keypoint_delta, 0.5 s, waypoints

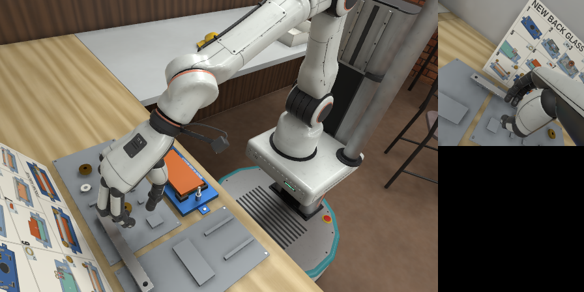R -103 545 379, 1 100 1, -78 1 -62, 31, tips 22 40 176, 34 92 178, 9 93 178, -14 57 93, -30 56 84. Base. Camera 616, 8 67 74, 99 -12 0

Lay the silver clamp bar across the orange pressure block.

R475516441501501501494499495t500500501i500501500m500500500r500500501l500499500 B500500500
